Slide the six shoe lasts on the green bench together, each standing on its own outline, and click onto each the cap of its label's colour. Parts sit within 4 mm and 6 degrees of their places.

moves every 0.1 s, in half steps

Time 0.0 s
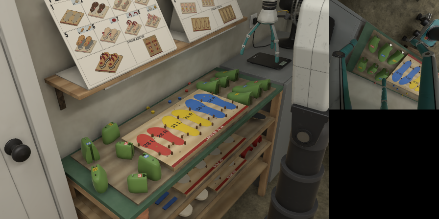C531 R607640594500600500436500423175t500404700i583548700m417548700e681569545

R500496497
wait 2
Re502512499
Re500520500
Re500526500
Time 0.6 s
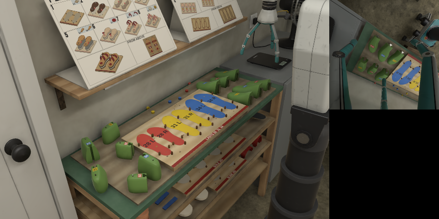C531 R607640594500600500436500423175t500404700i583548700m417548700e681570545

Re500530500
R500494497e500532500
Re500534503
Re498540504
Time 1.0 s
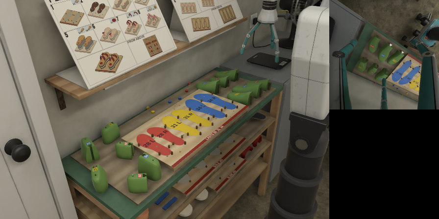C531 R607640594500600500436500423175t500404700i583548700m417548700e681575545

Re498542504
Re497544505
Re497544505
Re495546507
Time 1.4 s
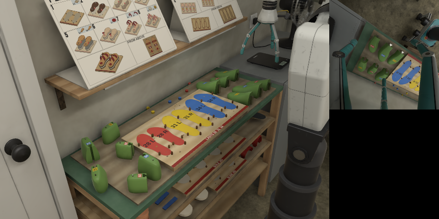C531 R607640594500600500436500423175t500404700i583548700m417548700e681581546

R499496496e494548508
Re494548508
Re494548508
Re494546508
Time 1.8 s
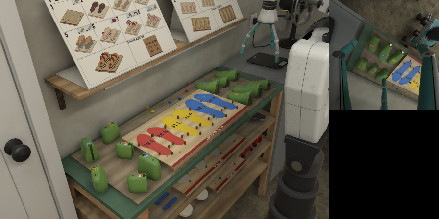C531 R607639594500600500436500423175t500404700i583548700m417548700e680589547

Re494542508
Re491540508
R500498497e492536506
Re492534506
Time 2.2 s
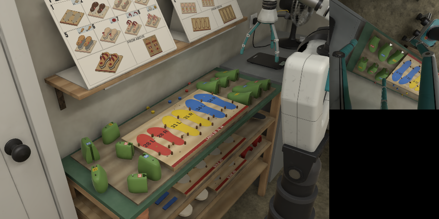C531 R607639594500600500436500423175t500404700i583548700m417548700e678595548

Re495532507
Re495530507
hold
R500498497e495522504
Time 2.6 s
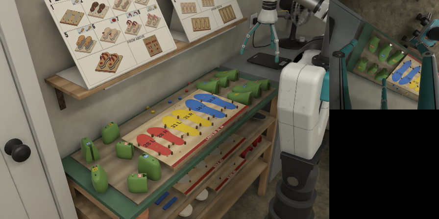C531 R607640594500600500436500423175t500404700i583548700m417548700e677599550

Re497518503
hold
hold
hold
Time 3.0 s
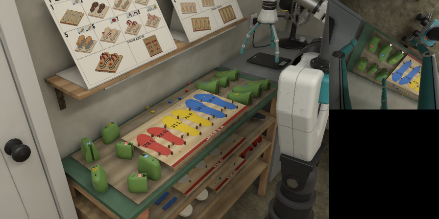C531 R607640594500600500436500423175t500404700i583548700m417548700e677601550

hold
B498499500
B490494498
B477486495
B464479492
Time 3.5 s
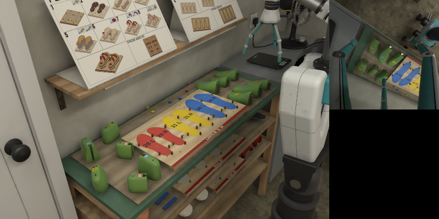C531 R612639593501600500435500424175t500404700i583548700m417548700e683601548

B456474490
B454473489
B459476490
B468482493
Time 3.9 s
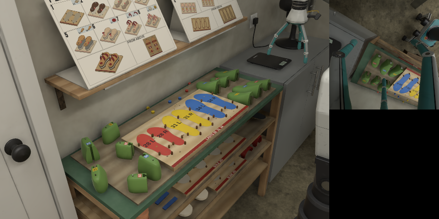C531 R640640590499600500433499426175t500404700i583548700m417548700e707601542

B481490496
hold
hold
hold
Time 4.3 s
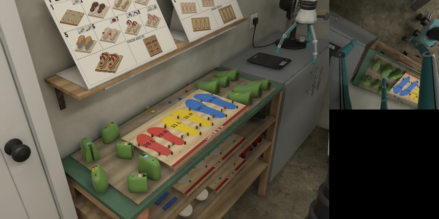C531 R646640588500600500433500426175t500404700i583548700m417548700e713600541

hold
hold
hold
hold
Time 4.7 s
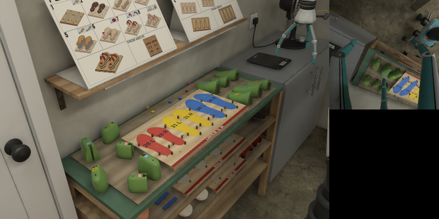C531 R645640587500600500433500426175t500404700i583548700m417548700e713601540

hold
hold
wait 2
R492498494500496503500
R478500490500488506500
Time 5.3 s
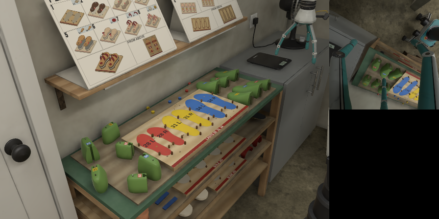C531 R645640588499600500433499425175t500404700i583548700m417548700e713601541

R462500483499480508500
R445502476499470511500
R427502467499462517500
R411504455498452523500
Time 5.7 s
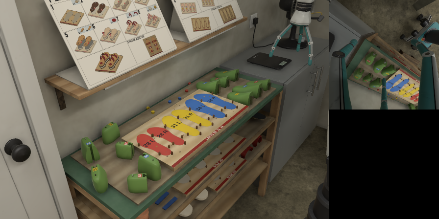C531 R636641584493600498447495415175t500404700i583548700m417548700e713598541

R398504442496446527500
R388504427493440532500
R381500412493436538500
R378496399489434543500
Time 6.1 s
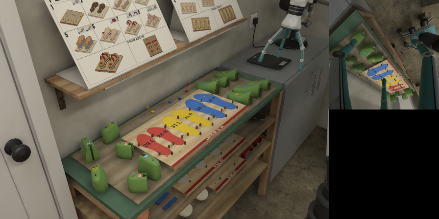C531 R617641572478597490479486403175t500404700i583548700m417548700e711593543

R378492388488436547500
R383486381486440551500e496496501
R388480378484446555500e500506500
R395472379484454558500e504520499
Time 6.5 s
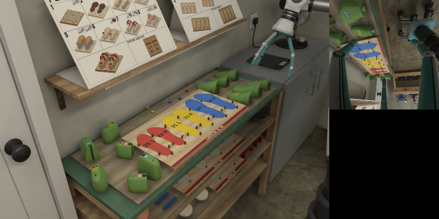C531 R597639552460587473517478404175t500404700i583548700m417548700e710590543

R404466387484464561500e509538495
R411460402484474561500
R421458423485486560500e510606487
R432460445487500556500
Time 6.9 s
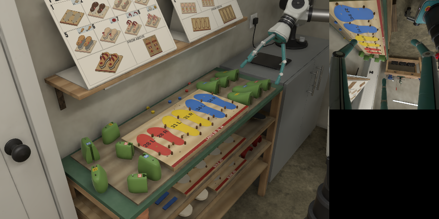C531 R583633537441570459536478409175t500404700i583548700m417548700e711594543

R436462468489510554500e503662476
R443468488490520550500e493678467
R459482517494530539500e499650456
R478498539499538530500e517612446
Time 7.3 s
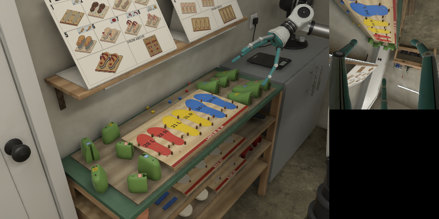C531 R573627536421549464531483407175t500404700i583548700m417548700e711618539

R495512556501542520500e529580441
R510526567502546512500e538554439
R523538570502546506500e541544437
R536548570503544500500e543530437
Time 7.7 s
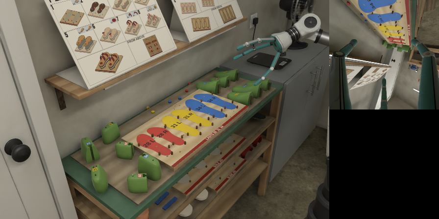C531 R574632549411544485509485402175t500404700i583548700m417548700e716628530

R545554562503542495500e543518440
R550554555502538490500e540512445
R550554544502532487500e534510450
R547548534500526487500e528510455
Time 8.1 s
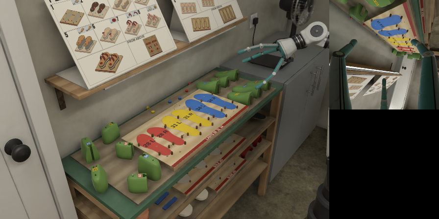C531 R582641559412548504488486402175t500404700i583548700m417548700e722631521

R540540526501520489500e535468470
R531530515499516490500e537448482
R519520507e529448491
Re519468494
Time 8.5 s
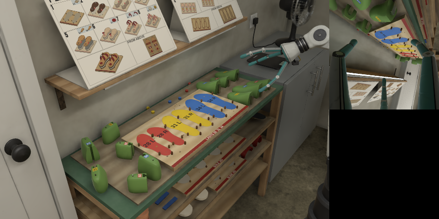C531 R587646563415552511479486403175t500404700i583548700m417548700e727625518

R503502500e506486498
Re503496497
Re500502497
Re502502496
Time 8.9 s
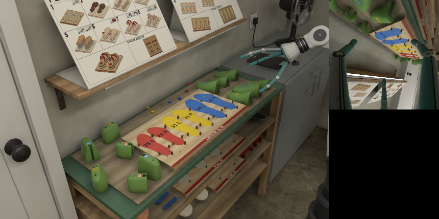C531 R587647563415552511479486403175t500404700i583548700m417548700e728622518

Re502502496
Re502502496
hold
hold
R498496494
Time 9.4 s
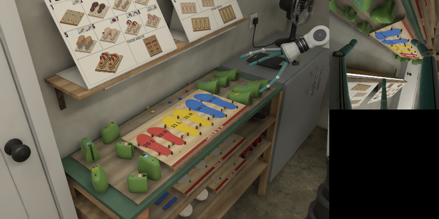C531 R587647563415552511479486403175t500404700i583548700m417548700e728622518

R492496488501498502500
R482494476501492502500
R469492461500484503500
R456488445501476504500
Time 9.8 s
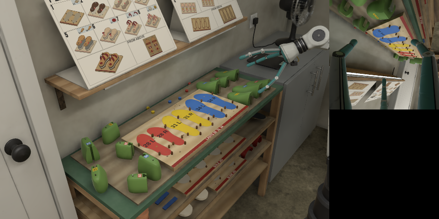C531 R585646560415551508483487402175t500404700i583548700m417548700e728621520

R446486428500468506500
R440482414501462507500
R438482400499458508500
R440480393499456508500
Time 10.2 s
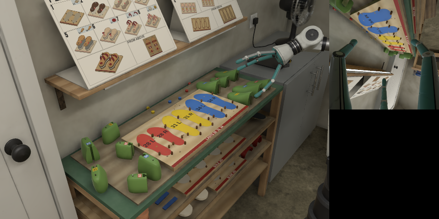C531 R575644544413548489505486401175t500404700i583548700m417548700e723618527

R445480386499454508500
R452480386501452510500
R462482391501454510500
R473486400499458508500
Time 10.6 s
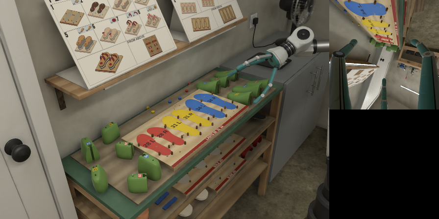C531 R567641525417544467531487406175t500404700i583548700m417548700e717611536

R481488413500462506500
R492494428498468504500
R500500448500474503500
R507506465501480502500
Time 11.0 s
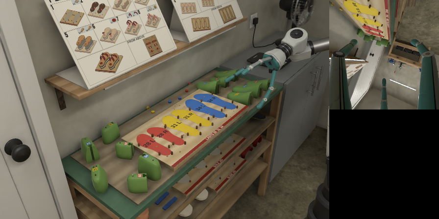C531 R567640514422542453546487412175t500404700i583548700m417548700e711599542

R513512484
R518516503504494499500
R524518519503502497500
R531520534506506495500
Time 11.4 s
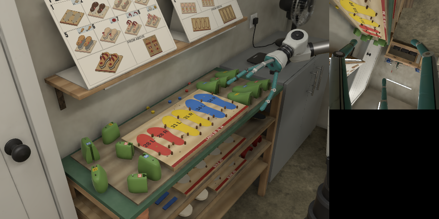C531 R570642513425543450550489414175t500404700i583548700m417548700e713604540

R536522545506512495500e533610443
R540522553508514494500e529618436
R544520557508518494500e531598434
R545518556509518495500e537532448
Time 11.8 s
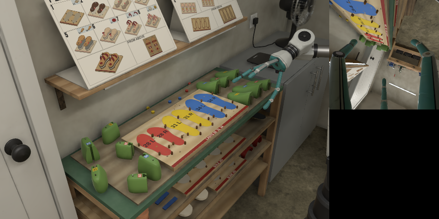C531 R575646522422546457544490411175t500404700i583548700m417548700e718621532

R543516550509518495500e540498455
R539512543509516495500e536492462
R533508535506512495500
R526506528505510496500e519512470
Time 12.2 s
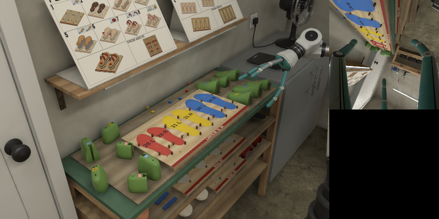C531 R582649531420550467535494406175t500404700i583548700m417548700e723621525

R516504518e513512478
R509500508e508508485
Re502506493
Re503506495
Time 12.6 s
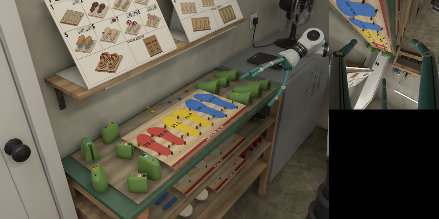C531 R584649533420551469533494406175t500404700i583548700m417548700e725622523

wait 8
R499496496
hold
hold
hold
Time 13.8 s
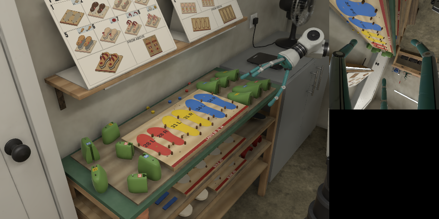C531 R584649533420551469533494406175t500404700i583548700m417548700e725622523

R496492498501500502500
R492488499501502504500
R483478501501502507500
R475470505502504512500
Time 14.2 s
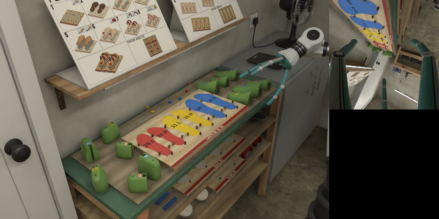C531 R583648533419550470532495405175t500404700i583548700m417548700e724622524

R465460511503506516500
R456454516504508520500
R446450523507514523500
R441450529508518528500
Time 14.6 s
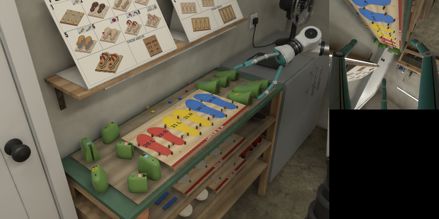C531 R575640537412541475528501404175t500404700i583548700m417548700e722622526

R439456536509524529500
R444466542510530531500
R450476546510536531500
R459486548513540531500
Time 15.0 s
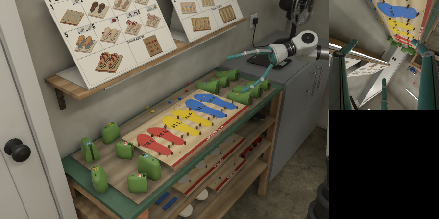C531 R566635544405529489514508401175t500404700i583548700m417548700e720625528

R471492549513542531500
R483498551515542530500
R494500555515542527500
R504500557515542524500
